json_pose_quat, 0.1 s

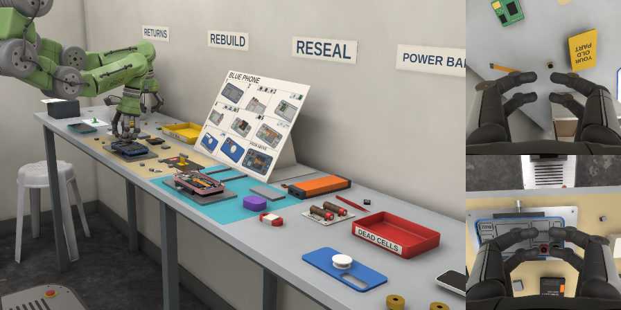R 396 -57 37, -24 1 -97, 2 100 0, 13, tips 18 -14 130, 18 15 130, -18 16 131, -18 -14 131. L 649 253 52, 7 12 -99, -87 50 0, 18, tips 18 17 130, 18 -17 131, -18 -17 131, -18 17 130. Base. Camera -288 -1662 485, 56 78 -28, 81 -58 0
{"right": {"position": [0.396, -0.057, 0.037], "rotation": [0.121, -0.007, -0.993, -0.002], "gripper": 0.013, "thumb": [0.018, -0.014, 0.130], "index": [0.018, 0.015, 0.130], "middle": [-0.018, 0.016, 0.131], "ring": [-0.018, -0.014, 0.131]}, "left": {"position": [0.649, 0.253, 0.052], "rotation": [0.060, -0.501, 0.863, 0.033], "gripper": 0.018, "thumb": [0.018, 0.017, 0.130], "index": [0.018, -0.017, 0.131], "middle": [-0.018, -0.017, 0.131], "ring": [-0.018, 0.017, 0.130]}, "base": [0.000, 0.000, 0.000]}

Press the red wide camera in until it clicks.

{"right": {"position": [0.396, -0.057, 0.038], "gripper": 0.005, "thumb": [0.018, -0.011, 0.130], "index": [0.018, 0.010, 0.130], "middle": [-0.018, 0.011, 0.131], "ring": [-0.018, -0.009, 0.131]}, "left": {"position": [0.648, 0.253, 0.052], "ring": [-0.018, 0.017, 0.131]}}
